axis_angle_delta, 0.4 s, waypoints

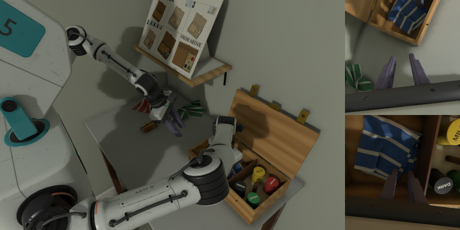R 584 -187 46, 2 -5 -100, -6 -100 5, 26. L 535 27 160, 37 -21 -91, -82 -53 -21, 35. Base. Camera 143 -538 818, 41 65 -64, 82 -58 -5

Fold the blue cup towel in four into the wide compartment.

right position: -1.5 1.9 -0.1; rotation: 0.60 0.60 -0.53 8.1
left position: 0.0 0.0 0.0
base: 0.0 0.0 0.0
